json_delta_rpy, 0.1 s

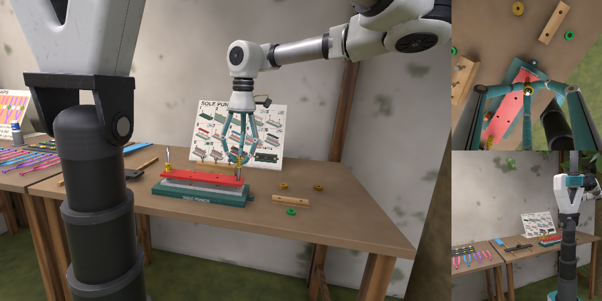R 331 -211 129, 0 0 -100, -100 -3 0, 15, tips 0 -12 199, 14 8 199, -11 7 199. Base. Camera -311 -327 351, 93 23 -29, 25 -97 4

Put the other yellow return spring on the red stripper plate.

{"arm": {"position": {"x": 0.2, "y": -0.2, "z": -8.4}, "grip": 0.00}}
